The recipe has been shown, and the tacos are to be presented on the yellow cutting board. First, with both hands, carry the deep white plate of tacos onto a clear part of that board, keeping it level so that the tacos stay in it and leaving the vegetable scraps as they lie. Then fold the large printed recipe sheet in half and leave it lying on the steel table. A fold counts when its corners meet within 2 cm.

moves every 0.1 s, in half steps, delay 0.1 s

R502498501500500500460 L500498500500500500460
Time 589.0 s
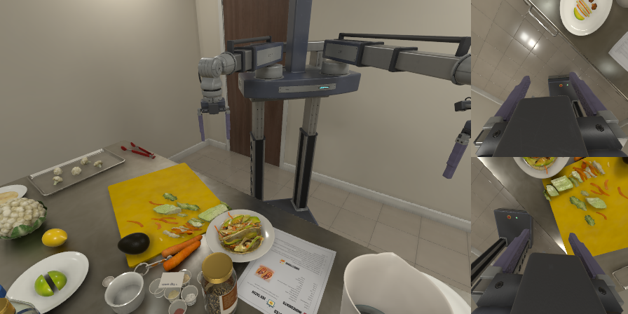C529 R478591447500600500401500489080e491529469 L645591376500600500401500489080e642529401

R503498497499502498460 L492498500499500502460
R504498491498504493460 L476498498497502505460
R506496477495506486500 L445496496491502512500
R508494461493510480500 L411494491486504521460
R511492451490514475460 L387490491485504527462
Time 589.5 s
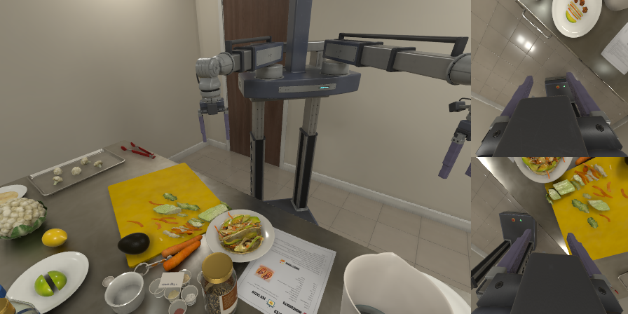C529 R479591443508600497401508493063e488529466 L635591375493600495401492490059e638529403

R512488447489516470467 L376486490484506529500
R512484447489514470500 L379482495484504529500
R508480446489514470500 L380478500484504529500
R508476446489514470500 L382474502486502529500
R506472446487514470500 L381470504486502531500
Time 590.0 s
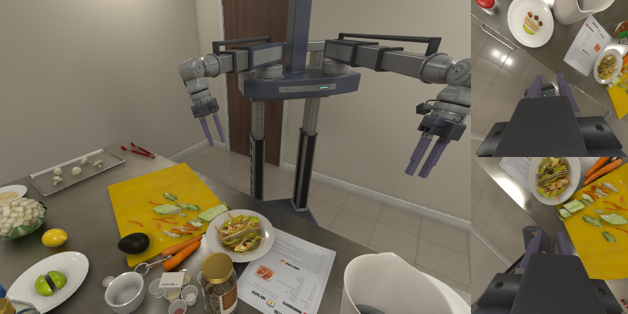C529 R481588430529595487404529503030e479529460 L608588374471594484405470496030e627529408

R502468447487512470500 L384466507488502532500
R499464448490512468500 L383462511488502532500
R497460448490512468500 L385458513488500532500
R493458447490512468500 L386454516489500534500
R489454447488512468500 L392452519491498535500
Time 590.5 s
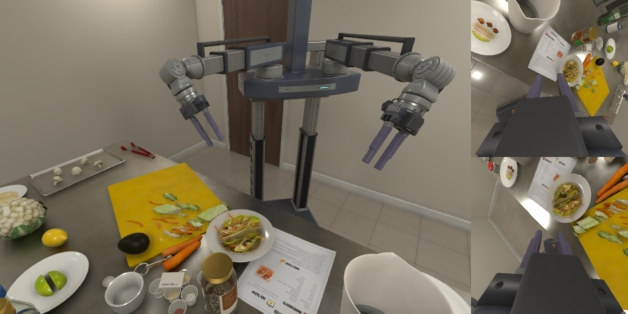C529 R481580416552581473418556509030e464529452 L576579376445580474417444502030e613529417

R486450449488510468500 L393448522493498535500
R484444450486510467500 L394444526493498535500
R480440449486510465500 L395440528492498537500
R473436452486510465500 L400436534494496538500
R467432454486510465500 L404432535496494538500
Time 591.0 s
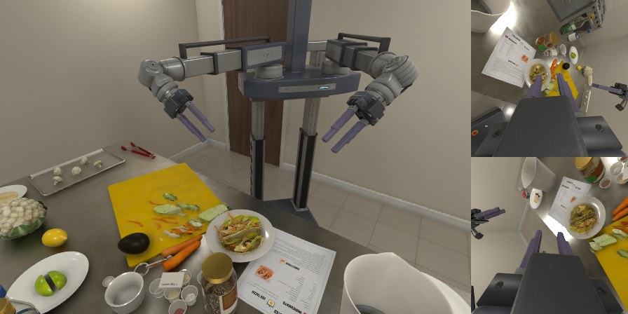C529 R477568404568563462435575509030e452529448 L553567381427562469434425504030e603529424

R462426457484508465500 L407428538498494539500
R459424460484508465500 L413428539500494539500
R463432468487506470500 L429436535502496533500
R473450478492504477500 L454454525502498525500
R484468490495502488500 L478472513500498515500
